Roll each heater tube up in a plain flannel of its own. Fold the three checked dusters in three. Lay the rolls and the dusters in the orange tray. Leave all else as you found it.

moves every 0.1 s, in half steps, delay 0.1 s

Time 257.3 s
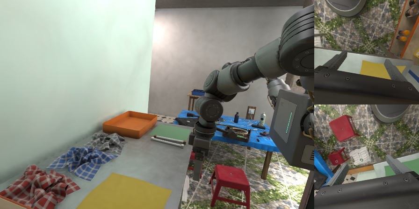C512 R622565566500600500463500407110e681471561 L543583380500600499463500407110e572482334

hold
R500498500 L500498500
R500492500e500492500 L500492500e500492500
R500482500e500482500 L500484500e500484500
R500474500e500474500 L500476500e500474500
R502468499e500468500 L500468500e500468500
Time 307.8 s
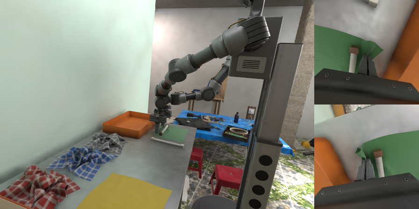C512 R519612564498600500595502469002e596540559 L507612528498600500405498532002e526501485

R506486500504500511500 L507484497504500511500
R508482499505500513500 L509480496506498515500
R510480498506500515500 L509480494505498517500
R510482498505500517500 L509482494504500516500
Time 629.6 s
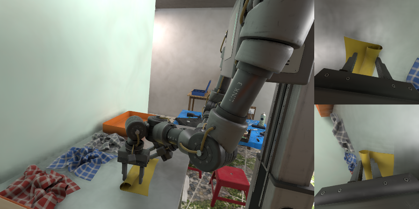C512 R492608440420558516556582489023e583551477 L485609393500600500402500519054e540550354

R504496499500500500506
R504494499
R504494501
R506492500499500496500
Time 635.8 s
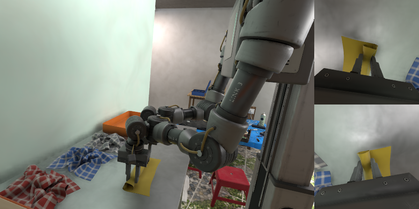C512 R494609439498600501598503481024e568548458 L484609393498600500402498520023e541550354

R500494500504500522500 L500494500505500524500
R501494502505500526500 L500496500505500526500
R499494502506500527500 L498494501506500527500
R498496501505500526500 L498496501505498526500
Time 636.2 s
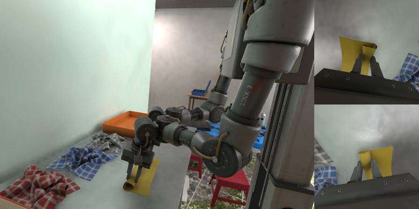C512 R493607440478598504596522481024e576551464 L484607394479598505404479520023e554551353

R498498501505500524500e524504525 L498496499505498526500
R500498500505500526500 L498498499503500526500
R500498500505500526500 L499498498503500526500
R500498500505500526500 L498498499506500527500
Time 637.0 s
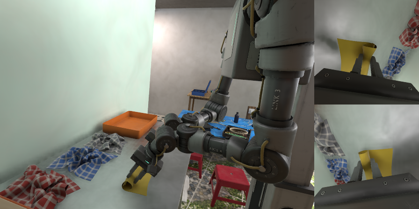C512 R493607440444582511581557484024e584551475 L483607394444582511419443516023e577550350

R498502501506500527500 L499502498505500526500e530496481
R498502501507500525500 L500502500505500526500
R498502501507500523500 L500500500505500526500
R498502501505500524500 L500502500505500526500
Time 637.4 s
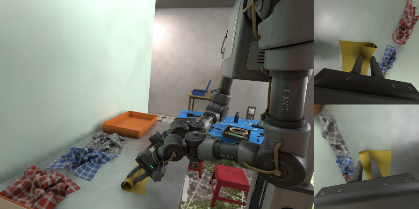C512 R492607440430570514569571487024e586552475 L483607394430570514431429514023e582550346

R500504500505500524500 L498504501505500524500
R500504500504502520500 L498504501504500520500
R500504500502502516500 L498502499504500515500
L499502498
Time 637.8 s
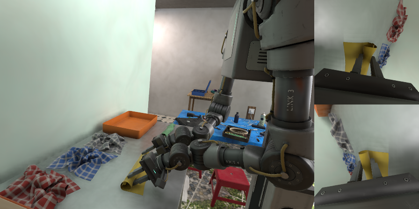C512 R492608440420558516557581488024e588552473 L483608394420558516443419511023e584549343

L500502500501500502500
R498502501500500500500
hold
L500500500500500500506
hold
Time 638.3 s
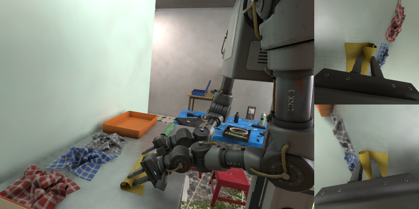C512 R492608440420557516556582489024e589552473 L483608394420557516444418511023e584549343

L498498501
L500498500
L502498499500500500505
L504494499
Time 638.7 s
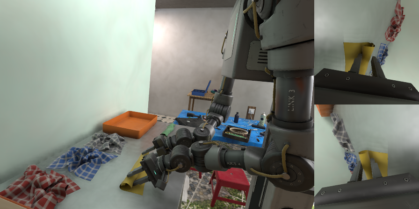C512 R492608440420557516556582489024e589552473 L483607394419557516444418511033e584549343

L506494498499500498500
L504490499498500494500
L506488498497500490507
L506488500498500484500
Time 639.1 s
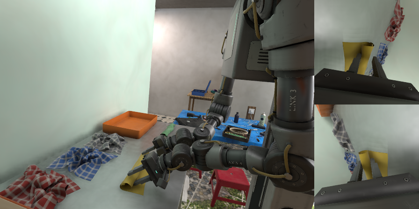C512 R492608440420557516556582489024e589552473 L484605393421559516442419512040e585549343

L506490500496500480504
L504492501495500476500
L504492499495500476504
L501494498495500474500
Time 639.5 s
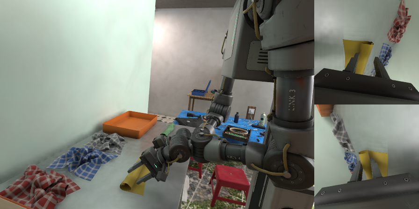C512 R492608440420557516556582489024e589552473 L485603393431571514430430514049e584549346

L501496498494498473503
L502494499494500471500
L502496501493500469507e452506530
L502496501493500469500
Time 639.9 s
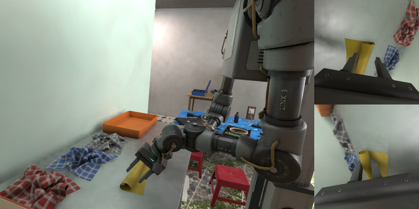C512 R492608440420557516556582488024e589552473 L486602393447584511418446517058e577550352

L500498500493500469500
L500500500493500469500
L498498507496500470500e392504508
L494498510496502472500e355504441
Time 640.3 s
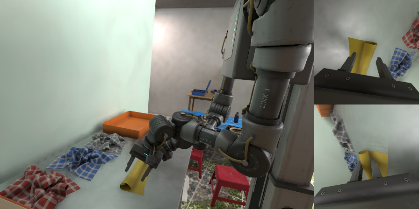C512 R492608440420557516556582488024e589552473 L486602393467594507408466518059e560551356

L496504499494500471500e351496415
L496510485489498470500
L493508491491498469500
L493508498494500473500e468492511
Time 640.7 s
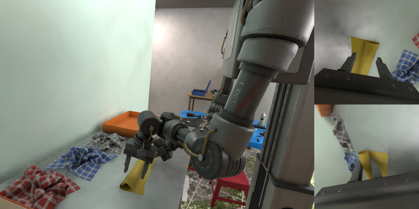C512 R492608440420557516556582489024e589552473 L485602394484599503403484520059e539550346

L496508501496500480500e492498515
L498510501499500488500e502500516
L498512499e513500517
L499518498499500498500e523502516
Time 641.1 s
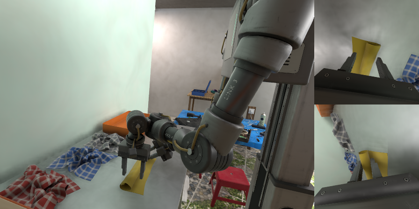C512 R492608440420557516556582488024e589552473 L484604394500600500402500520059e536549350

L500520500
L500518500
L500514500
L499510498
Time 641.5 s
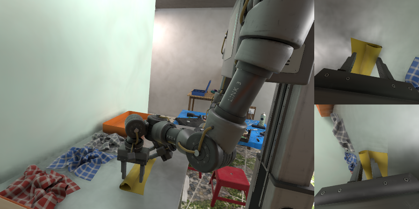C512 R492608440420557516556582488024e589552473 L484608394501600500402500519059e540550353

hold
hold
L501500502500500500497
hold
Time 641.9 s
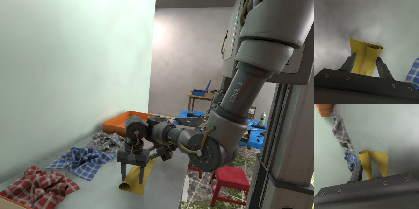C512 R492608440420557516556582489024e589552473 L484609393500600500402500520059e540550354

L500500500
L499500498500500500497
hold
hold
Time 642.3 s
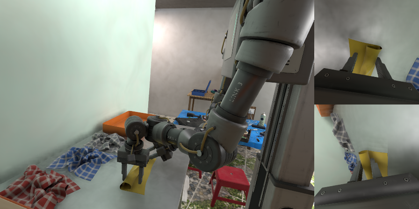C512 R492608440420557516556582489024e589552473 L484609393500600500402500520053e540550354

hold
R500500500500500500506
R500498500
R500498500
R502498499499500498505
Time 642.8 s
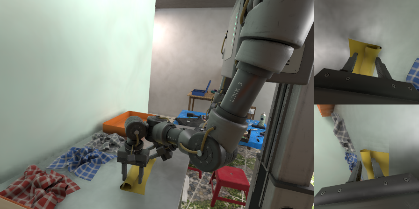C512 R492607440419557516556582489029e589552473 L484609393500600500402500520053e541550354

R504496499
R506496498 L501500502500500500497
R506492498499500496500
R506488498497500490507
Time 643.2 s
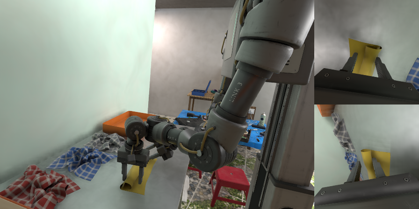C512 R493606440420558516557581489034e589552474 L484609394500600500402500520050e540550354

R508488500498500484500 L500500500500500500497
R506488500496500480500
R504490499495500476500 L500500500500500500497
R504492499495500474505
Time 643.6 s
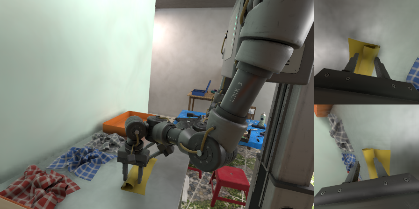C512 R494604440428567515566574487041e589552475 L484609394500600500402500520044e540550354

R503494497495500474500 L499500498500500500497
R504494499494500473500
R502496499494500471500 L502500499500500500497
R502496499494500471507
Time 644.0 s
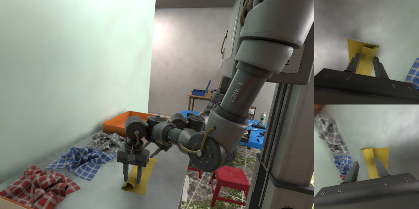C512 R495603439445582511581557484046e584552474 L484609393500600500402500520038e541550354

R502496499494500471500 L500500500500500500497
R502496499493500469500
R500498500493500469500 L500500500500500500497
R500500500494500471500
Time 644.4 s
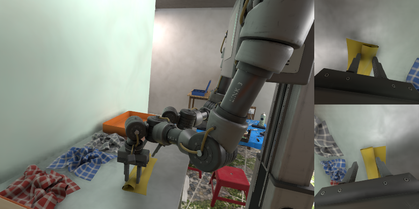C512 R495602439464593507591536482053e579551471 L484609393500600500402500520032e541550354

R498502501495500468500 L500500500500500500497
R496502501495500466500
R494504502493500467500 L500500500500500500497
R492506502494500471500
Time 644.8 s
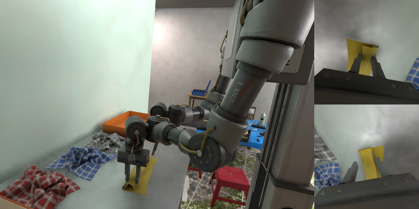C512 R495602439487599502597513481053e572550463 L484609393500600500402500520026e541550354

R494508500495500476500 L500500500500500500497
R496508501498500484500
R500512500 L500500500500500500497
R500514500499500498500
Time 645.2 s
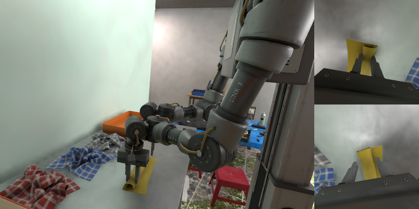C512 R494605440500600500598500481053e566548459 L484609393500600500402500520024e541550354

R500518500
R500518500
R500516500
R500512500
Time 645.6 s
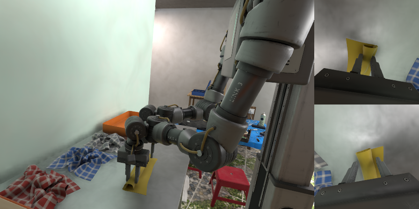C512 R494608439500600500598500481053e567548457 L484609393500600500402500520024e541550354

hold
hold
hold
R500500500500500500497
hold
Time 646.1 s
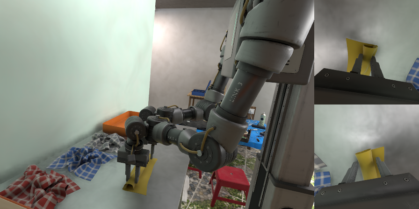C512 R494609439500600500598500481053e567548456 L484609393500600500402500520024e541550354

R500500500500500500497
hold
R500500500500500500497
hold
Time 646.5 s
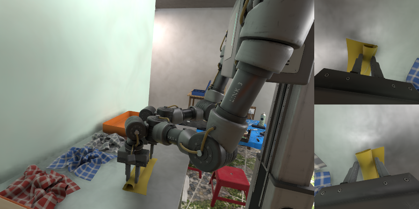C512 R494609440500600500598500481044e567548456 L484609393500600500402500520024e541550354

R500498500500500500497
hold
R500500500500500500497
hold
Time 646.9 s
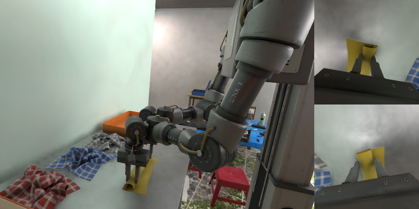C512 R494609440500600500598500481038e567548456 L484609393500600500402500520024e541550354

R500500500500500500497
hold
R500500500500500500497
hold
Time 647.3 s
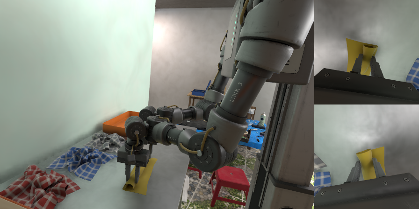C512 R494609440500600500598500481035e567548456 L484609393500600500402500520024e541550354

R500500500500500500497
hold
R502500499500500500497
hold
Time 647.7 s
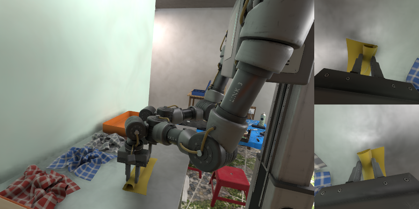C512 R493609440500600500598500481029e567548456 L484609393500600500402500520024e541550354

R500500500500500500497
hold
R500500500500500500497
hold
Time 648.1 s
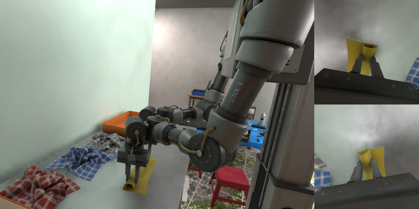C512 R494609439500600500598500481024e567548456 L484609393500600500402500520024e541550354

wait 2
R500498500502500506500 L500498500501500504500
R500496500503500510500 L500496500501500510500
R500496500503500518500 L500494500503500518500
R498494501505502524500 L498492501505500524500
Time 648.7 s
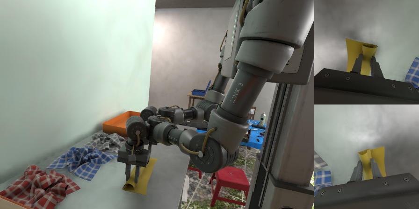C512 R493609439495600501598505481024e570549458 L484609393495600501402495520024e544550352

R500494500505500526500 L501494502505500526500
R500494500505500526500 L500496500506500527500
R498496501505500526500e536508511 L498496501505500526500
R498498501505500526500 L498496501505500526500
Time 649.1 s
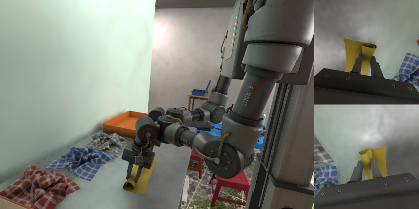C512 R493607440479598504596521481024e575550461 L484608393479598504404479519024e553552352

R498498501505500526500 L498498499505500526500
R500498500505500526500 L499500498505498526500
R498498501506500527500 L500498500506498527500
R498500501506500527500 L498498501504500528500
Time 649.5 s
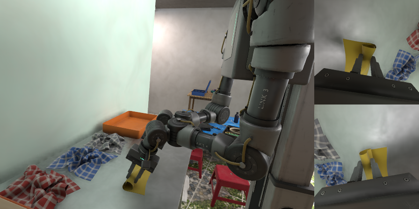C512 R493607440461592508590540482024e582552464 L484607394462592508410461518024e567551353

R498500501505500526500 L498498501506500527500
R500500500505500526500 L498500499505500526500
R500500500505500526500 L498502499505500526500
R499500502505500526500 L500502500505500526500
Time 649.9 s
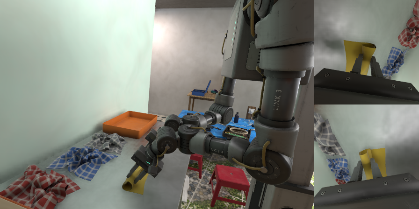C512 R493607440442581512579559484024e590552466 L483607394442581511421441516024e578550348

R498502501505500526500 L500500500505500526500
R498502501505500526500 L498500501505500526500
R498502501505500526500 L498504501505500526500
R500504500505500524500 L500504500505500524500
